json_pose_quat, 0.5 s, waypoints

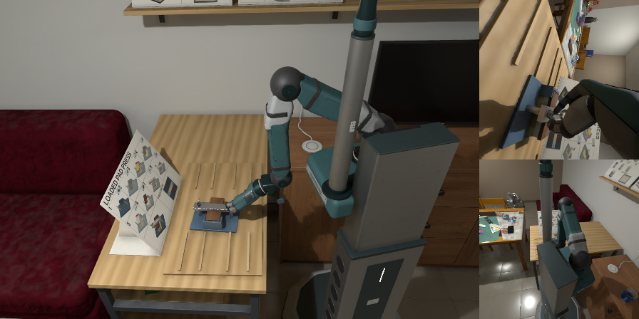R 172 467 92, 62 42 -67, -56 83 0, 7, tips 15 30 123, 17 60 124, 6 43 71. Base. Camera -806 596 1099, 77 -13 -63, -20 -98 -4
{"arm": {"position": [0.172, 0.467, 0.092], "rotation": [0.390, -0.265, 0.873, 0.120], "gripper": 0.007, "thumb": [0.015, 0.030, 0.123], "index": [0.017, 0.060, 0.124], "middle": [0.006, 0.043, 0.071]}, "base": [0.000, 0.000, 0.000]}

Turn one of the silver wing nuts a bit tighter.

{"arm": {"position": [0.174, 0.469, 0.094], "rotation": [0.206, -0.133, 0.969, 0.033], "gripper": 0.009, "index": [0.016, 0.063, 0.125], "middle": [0.006, 0.044, 0.067]}}
